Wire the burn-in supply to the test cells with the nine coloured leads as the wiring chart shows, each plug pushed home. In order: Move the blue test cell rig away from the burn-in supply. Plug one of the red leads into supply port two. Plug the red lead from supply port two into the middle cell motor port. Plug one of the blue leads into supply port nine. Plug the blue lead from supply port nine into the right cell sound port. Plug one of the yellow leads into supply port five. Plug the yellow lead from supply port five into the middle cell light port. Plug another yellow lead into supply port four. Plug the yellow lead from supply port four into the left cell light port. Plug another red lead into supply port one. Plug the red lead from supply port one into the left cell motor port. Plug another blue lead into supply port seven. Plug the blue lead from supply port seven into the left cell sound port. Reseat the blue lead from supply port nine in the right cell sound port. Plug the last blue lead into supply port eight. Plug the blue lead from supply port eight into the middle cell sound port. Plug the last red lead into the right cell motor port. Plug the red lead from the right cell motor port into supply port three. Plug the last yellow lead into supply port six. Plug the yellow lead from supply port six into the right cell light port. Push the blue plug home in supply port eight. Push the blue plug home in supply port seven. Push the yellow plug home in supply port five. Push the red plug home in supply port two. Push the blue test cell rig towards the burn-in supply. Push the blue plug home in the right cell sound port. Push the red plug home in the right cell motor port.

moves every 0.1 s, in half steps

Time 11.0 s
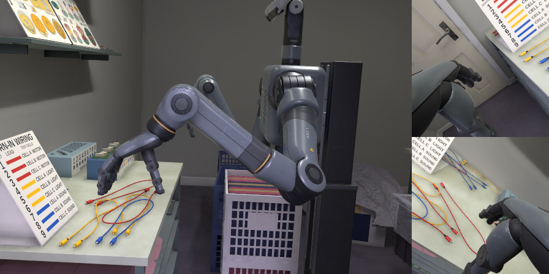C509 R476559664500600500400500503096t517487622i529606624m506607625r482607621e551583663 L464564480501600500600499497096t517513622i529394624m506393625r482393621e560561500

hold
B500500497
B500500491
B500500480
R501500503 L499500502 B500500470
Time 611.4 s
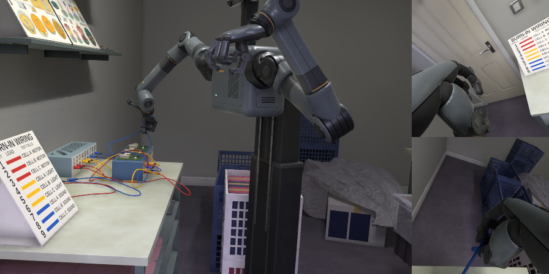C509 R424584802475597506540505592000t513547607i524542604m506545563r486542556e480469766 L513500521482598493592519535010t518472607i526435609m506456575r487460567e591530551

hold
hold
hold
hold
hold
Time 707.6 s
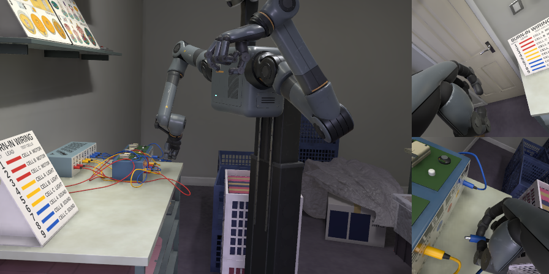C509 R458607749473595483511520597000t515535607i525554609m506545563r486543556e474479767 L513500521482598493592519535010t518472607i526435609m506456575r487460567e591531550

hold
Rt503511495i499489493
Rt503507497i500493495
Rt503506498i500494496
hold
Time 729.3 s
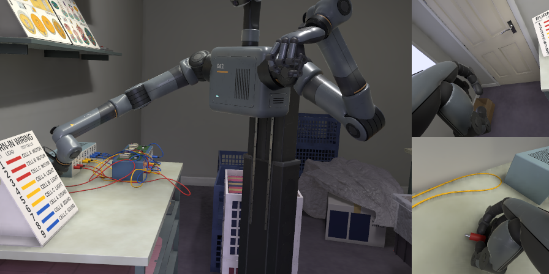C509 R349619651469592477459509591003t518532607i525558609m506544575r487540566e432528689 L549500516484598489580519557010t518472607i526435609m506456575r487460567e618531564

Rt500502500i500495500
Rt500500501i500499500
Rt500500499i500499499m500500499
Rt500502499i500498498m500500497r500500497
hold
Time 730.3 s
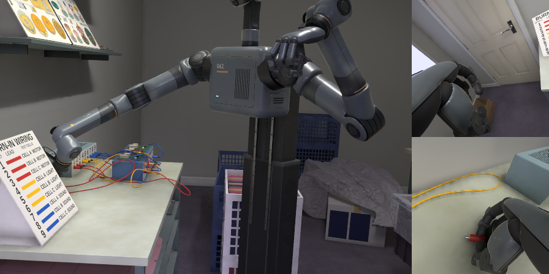C509 R349619651469592477459509591000t518533607i525555609m506544569r487540561e432528689 L549500516484598489580519557010t518472607i526435609m506456575r487460567e618531564

Rt501509497i500492496m500500497
Rt501512495i499489493m500500497
Ri499489493r500501498
R501502503t502513495i499489493m500501498
R501494503t502512495m500501498r500501498
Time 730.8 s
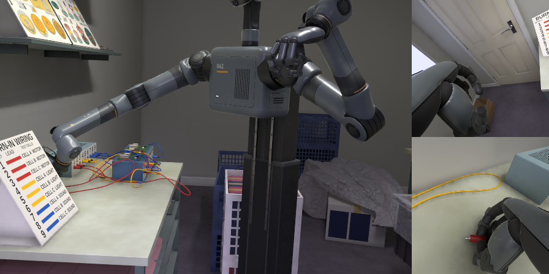C509 R349618651469592477459509591000t516534607i525554608m506544565r487542558e432528689 L549500516484598489580519557010t518472607i526435609m506456575r487460567e618531564

R501482503
R501462503500502500500t503510496i499490495
R505444506500504500500t503506498i500494497m500500499
R520424516500510500500
R535410531501516498500t503507497i500493496
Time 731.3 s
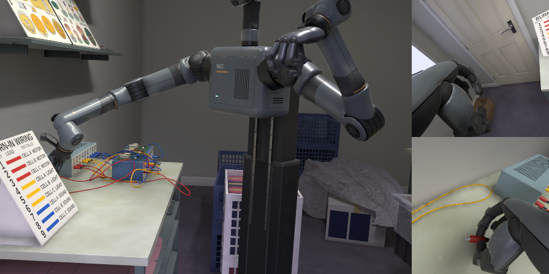C509 R352604654467592479464509593000t516534607i525554609m506545563r486543557e430522699 L549500516484598489580519557010t518472607i526435609m506456575r487460567e618531564

R544398542501522498500t503509496i500492495
R551394549501524498500t503510495i499491494
R555400562498524499500t503511495i499490494
R557414576498524499500t503513494i499489493
R558428588500522500500
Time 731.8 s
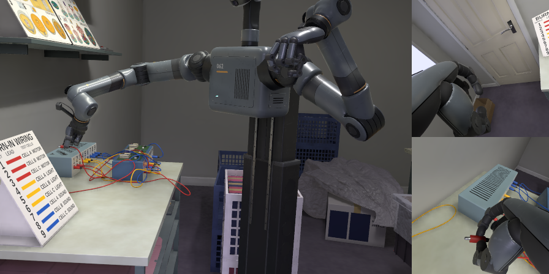C509 R367578671463592486484509598000t516534607i525554609m506545563r486543557e431505720 L549500516484598489580519557010t518472607i526435609m506456575r487460567e618531564

R562440598500522500500t504513494i499488493
R563446603499522502500
R563450606499520502500
R563454606499520502500
R566458606499520502500
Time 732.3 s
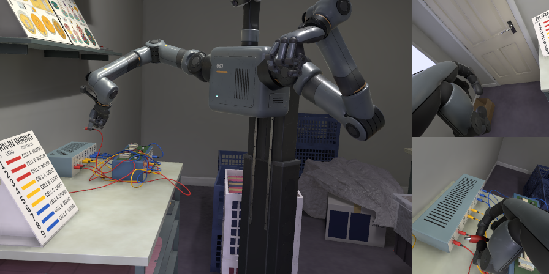C509 R384565700459591492503510599000t516534607i525554609m506545563r486543557e444480739 L549500516484598489580519557010t518472607i526435609m506456575r487460567e618531564

R573470603500522500500
R579486600500522500500
R584502596500524500500
R589514593501524498500
R590522591499524497500
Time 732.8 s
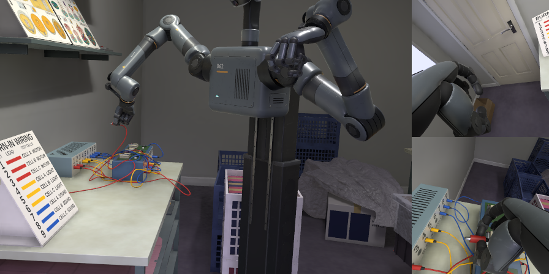C509 R407564727458591502524510597000t516534607i525554609m506545563r486543557e460454739 L549500516484598489580519557010t518472607i526435609m506456575r487460567e618531564

R592526589499522497500
R593530588501520496500
R595532584501518496500e516482494
R598538579501514496500e507494497
R601546572501508496500e493506500
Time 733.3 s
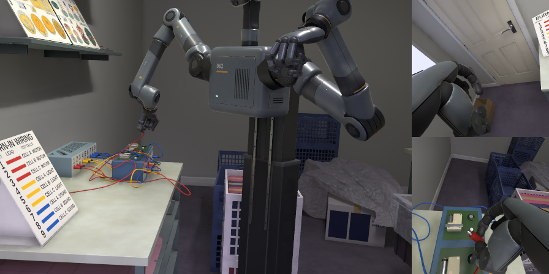C509 R433574749461592508540510591001t518532609i525554609m506545563r486543557e466447736 L549500516484598489580519557010t518472607i526435609m506456575r487460567e618531564

R603554566502502494500e481520506
R603560558500498493500t501514493i499491494 L501498503
R587572543496492495500t501510496i499491495
R566580528492488497500
R536588510487484498500 L498502499
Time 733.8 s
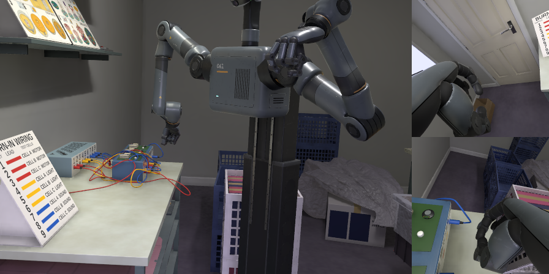C509 R456593761464593501535513593000t517539606i524549607m506545563r486543557e458459741 L549500516484598489580519557010t518472607i526435609m506456575r487460567e618530564

R514588497484484499500t502511495i499490494
R505574493486486500500
R502540497493492500500
Rt502506498i500495497m500501498r500501498
R501500498t501501500i500500499m500501497
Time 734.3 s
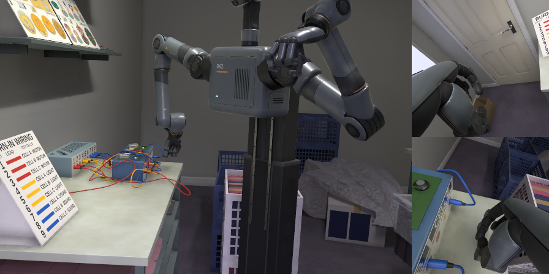C509 R457605760465593490528520594000t517540607i524548608m506545562r486543556e453472745 L549500516484598489580519557010t518472607i526435609m506456575r487460567e618531564

Rt500499500i500501500m500500501r500501500 L501500498
Ri500501500m500499504r500499503
Rm500499505r500498504
R500480500t500499499i500502500m500499504r500498504
R500450500t500494501i501509501m500500506r500499505
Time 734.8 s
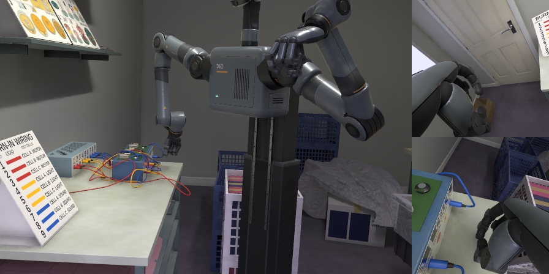C509 R457602760465593490528520594000t516537607i524551608m506544567r487541559e454471744 L549500516484598489580519557010t518472607i526435609m506456575r487460567e618531564

R497426501t500489502i501515501m500500506r500499506
R491410499t500490501i501514501m500500506r500500506
R466414496506502499500m500500505r500499505
R431424494511502498500i500503500
R402444491513502499500t501499500
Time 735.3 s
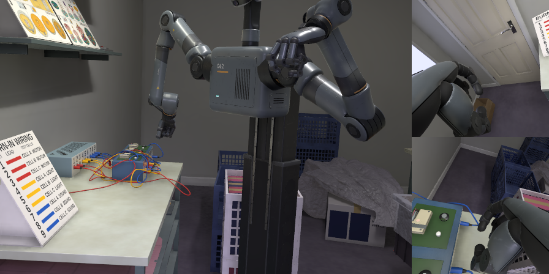C509 R447580759465594496529514595012t516527608i526566609m506544575r487540567e462449734 L550500516484598489580519557010t518472607i526435609m506456575r487460567e618531564

R383460488513502499500t501500500i500499500
R385476487509502497500
R395488487506502499500t500501500
R403498489
R406504489
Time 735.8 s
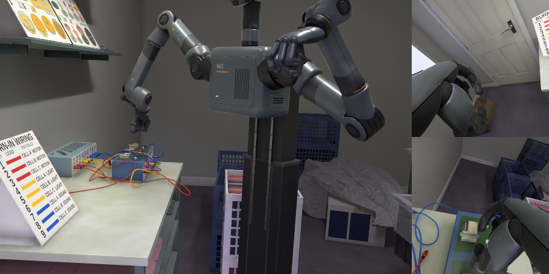C509 R417576756466594503530508595011t517528608i526565609m506544575r487540567e460450733 L549500516484598489580519557010t518472607i526435609m506456575r487460567e618531564

R417508490
R434508494500500500500
R459504496
hold
hold
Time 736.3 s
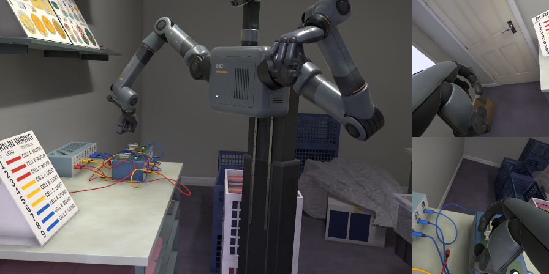C509 R405578755466594503530507595011t517528608i526565609m506544575r487540567e456456737 L549500516484598489580519557010t518472607i526435609m506456575r487460567e618531564

hold
hold
R495502497500510500500
R490502490498522499500t501502499i500497499m500500499r500500499
R485502483497534498500t500501500i500498500m500499500
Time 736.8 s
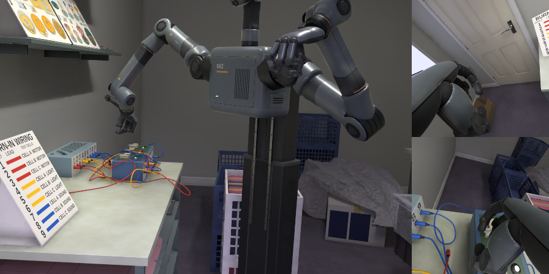C509 R404578753467594506540508591009t517528607i525564609m506544574r487540567e456458738 L549500516484598489580519557010t518472607i526435609m506456575r487460567e618531564

R485502480495544497500t501502499i500497499
R483504479495548494500t501506498i500494497m500500497r500500497
R481504478495550494500t500499500i500499500m500501500r500500501
R481504478495550497500t500502499i500497499m500500499r500500499
R481504478495550497500t499498501i500504502m500500502r500500502
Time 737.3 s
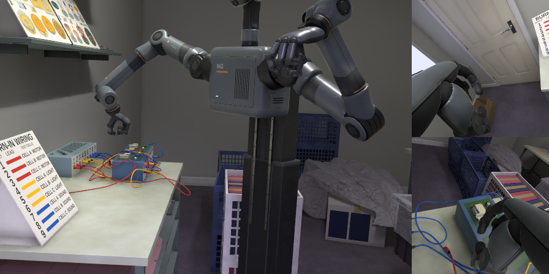C509 R399578748476596515577509563005t518531606i525560608m506544574r487540566e451470741 L549500516484598489580519557010t518472607i526435609m506456575r487460567e618531564

R481504478496550495500i500503501
R481504478496550495500
R481504478495548497500t500499501
R483504479495548497500
R482502480496548495500
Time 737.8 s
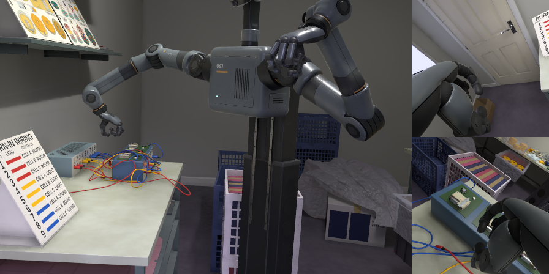C509 R395579742489598519598507520008t517530608i525563609m506544575r487540567e446486742 L549500516484598489580519557010t518472607i526435609m506456575r487460567e618531564

R480502479496550495500
R481506478495550497500
R483512479495546497500
R487528484497536498500
R490546486497528498500
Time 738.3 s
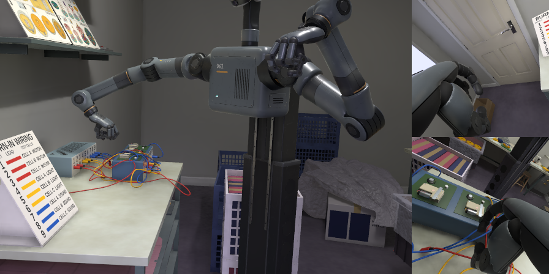C509 R390584736501598517598503479008t517529608i525563609m506544575r487540567e441500738 L549500516484598489580519557010t518472607i526435609m506456575r487460567e618531564

R494556491497516498500
R497558493497504501500
R501556496497500501500
R502546497
R501526498499500502500
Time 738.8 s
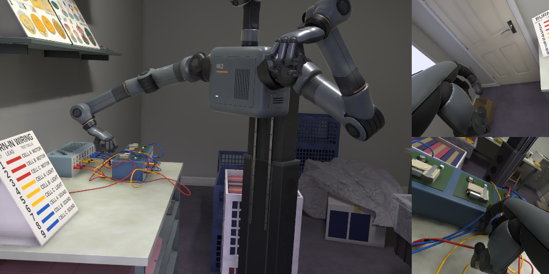C509 R390598735503599514597501474008t517529608i525563609m506544575r487540567e439513731 L549500516484598489580519557010t518472607i526435609m506456575r487460567e618531564

hold
hold
R500500500
R498502499
R491514499
R486526500
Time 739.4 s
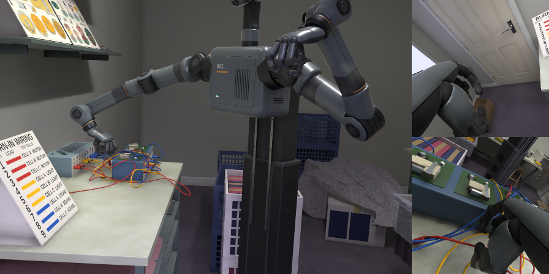C509 R389599735502599514596501474008t517529608i525563609m506544575r487540567e438515729 L549500516484598489580519557010t518472607i526435609m506456575r487460567e618531564

R488530499500498500500
R497528498
R503526499
R509526501 L502500501
R509524501
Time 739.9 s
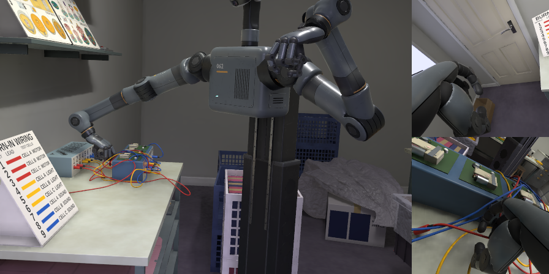C509 R388607735502599514597501475008t517529608i525563609m506544575r487540567e437522722 L549500516484598489580519557010t518472607i526435609m506456575r487460567e618531564

R509522501499500502500
R504514501
hold
R500502500
Ri500500501
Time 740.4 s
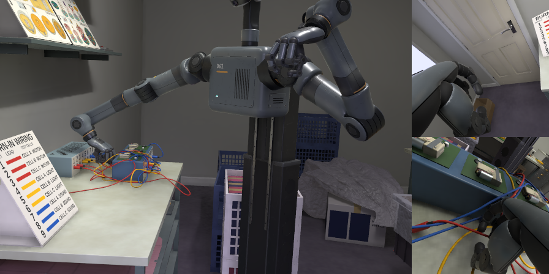C509 R389610735502599514597502474008t517529608i525563609m506544575r487540567e438523722 L549500516484598489580519557010t518472607i526435609m506456575r487460567e618531564

R500502500
Rt500503500i500497500
Rt500505500i500494500
hold
Ri500495500
Rt500502500i500494500
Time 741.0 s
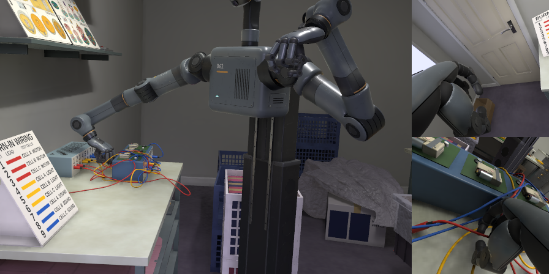C509 R390610735502599514597502474000t517534608i525557609m506544575r487540567e438523722 L549500516484598489580519557010t518472607i526435609m506456575r487460567e618531564

Rt500502500i500494500
Rt500503500i500494500
Rt500504500i500494499
Rt500504500i500494498
Rt500505500
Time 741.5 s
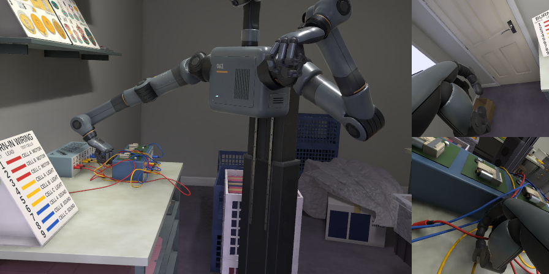C509 R389610735502599514597502474000t518537609i524551610m506544575r487540567e438523722 L549500516484598489580519557010t518472607i526435609m506456575r487460567e618531564

Rt500502499i500497498
Rt501506497i500494496m500500498r500500498
Rt501509494i499490493m500500497r500500497
R500498500t501510494i499490493
R500486500t501510495m500500497r500500497
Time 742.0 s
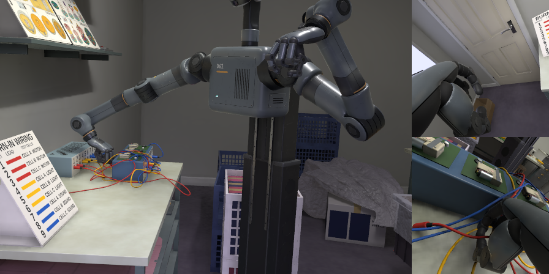C509 R389610735502599514597502475000t518539606i524549608m506544572r487540564e438523722 L549500516484598489580519557010t518472607i526435609m506456575r487460567e618531564

R500472500m500500497r500500497
R499464502m500500497
R500460500m500500497r500500497
R499450497m500500497
R498440496m500500497r500500497
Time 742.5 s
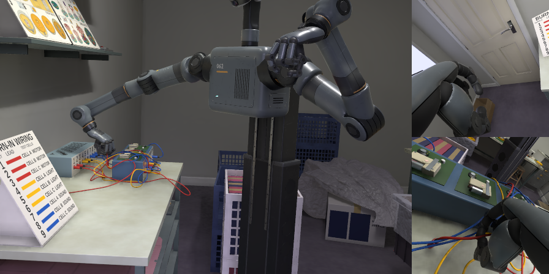C509 R389598734502599514597502475000t517540606i524549608m506544567r487540560e439515730 L549500516484598489580519557010t518472607i526435609m506456575r487460567e618531564

R497434493m500500497r500501497
R498434492m500500497
R496434488501496498500
R495432482501490498500m500501498r500501499
R494430474503484499500
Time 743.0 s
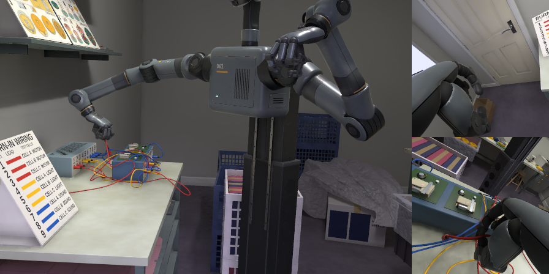C509 R388580730501599515598502480000t517540606i524549608m506545564r487542557e440502736 L549500516484598489580519557010t518472607i526435609m506456575r487460567e618531564

R493432468503480499500r500502499
R490438462503476499500
R488446453503470499500
R487460448503466499500
R486478447502464501500
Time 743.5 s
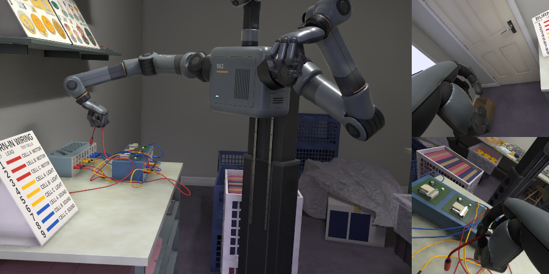C509 R386566719496598517600503507000t517540606i524549608m506545563r486543556e438495734 L549500516484598489580519557010t518472607i526435609m506456575r487460567e618531564

R484490445502462501500
R485496448502464501500
R486500447502464501500
R485500448502462501500
R485500448502462501500
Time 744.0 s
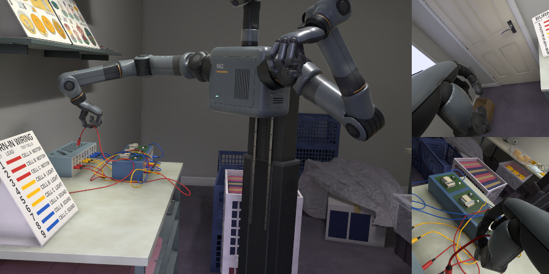C509 R381565704489598516591503542000t517540606i524549608m506545563r486543556e434497727 L549500516484598489580519557010t518472607i526435609m506456575r487460567e618531564

R485500448502464501500
R485502448502464501500
R485504451502464501500
R486508454502464501500
R487510455501462503500
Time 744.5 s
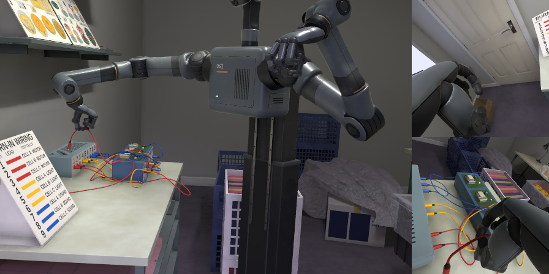C509 R377566691483598513571503571000t517540606i524549608m506545563r486543556e430499720 L549500516484598489580519557010t518472607i526435609m506456575r487460567e618531564

R488514458499462502500
R487516459499462502500
R487520462501464503500
R487520462501464503500
R489524463501464503500
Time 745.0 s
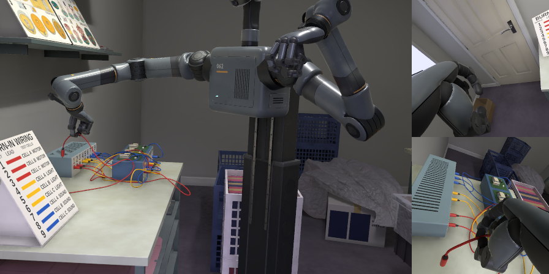C509 R373571679478597505542504591000t517540606i524549608m506545563r486543556e428501715 L549500516484598489580519557010t518472607i526435609m506456575r487460567e618531564

R488524465501462503500
R488524465501462503500
R488524465499464502500
R489526466499464502500
R489524466499462504500
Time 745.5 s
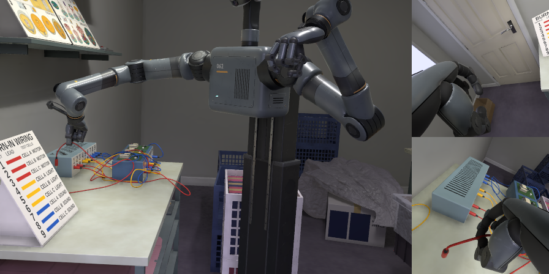C509 R370579669476597497507505600000t517540606i524549608m506545563r486543556e428503711 L549500516484598489580519557010t518472607i526435609m506456575r487460567e618531564

R487524467499464504500
R488522468499466502500
R491518474499472502500
R494514481501480503500
hold
